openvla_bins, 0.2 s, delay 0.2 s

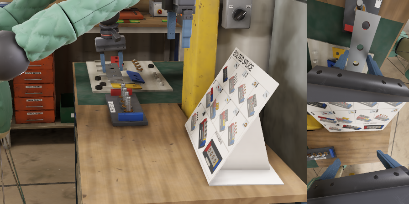R 66 -167 1351, -3 95 30, 28 30 -91, 110. L -156 -129 1956, 6 95 31, -98 11 -14, 54. Camera 581, 3 -95 -30

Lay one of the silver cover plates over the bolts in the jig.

128 128 128 128 128 128 255 139 136 93 127 127 132 102
